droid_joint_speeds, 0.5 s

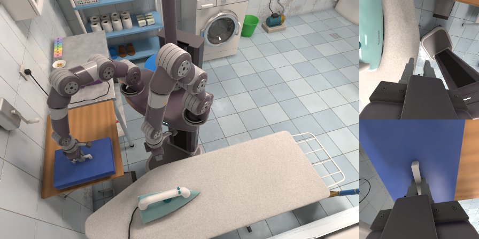R joints 12 46 19 91 0 24 32, 467 -276 83, 0 0 -100, -70 -71 0, 13. L joints -16 12 9 138 -1 21 -28, 303 121 221, 0 0 -100, -70 -72 0, 28. Torso joints 750. Base. Camera 612 430 1118, -49 -29 -82, -49 87 -2

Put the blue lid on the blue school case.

[0.00, -0.02, 0.00, 0.01, 0.01, 0.00, -0.01, 0.53, 0.00, 0.00, 0.00, 0.01, 0.00, 0.00, 0.00, 0.70, 0.000, 0.000, 0.000, 0.000]
